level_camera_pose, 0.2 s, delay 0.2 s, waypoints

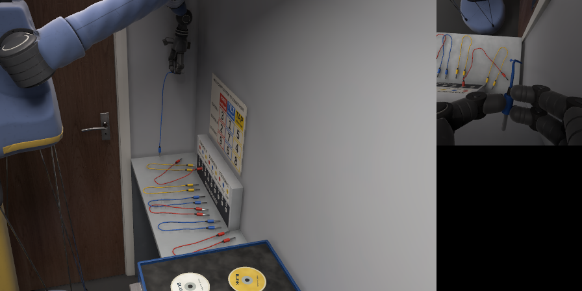R -169 662 2064, -13 99 -5, -31 0 95, 4, tips 0 -16 159, 15 11 160, -15 12 161. Base. Camera 1144, 3 45 89, 100 -6 0
R458665766487599495469500595004t500500500i500500500m500500500 B500500500

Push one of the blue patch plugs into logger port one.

R462689750487599496469500595000t500508495i500494497m500492496 B500500501
